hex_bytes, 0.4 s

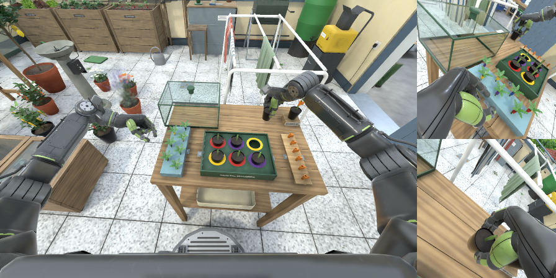R 274 455 523, 1 100 1, -2 -1 100, 42, tips 15 17 124, 24 74 125, 6 74 125, -10 41 58, -21 40 53. L -227 459 375, 65 53 -54, -57 -14 -81, 10, tips 15 -29 124, 16 -64 125, 6 -43 75, -10 -40 66, -21 -39 60. Base. Head 0 52. Camera 548, 0 78 62, 100 0 0

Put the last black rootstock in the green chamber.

A3D41F784800800800B7180080080080080080080080080080180B7F47F980F7F1800800800800800800E4C800800800800800800800800800800800800800800800800800800800800
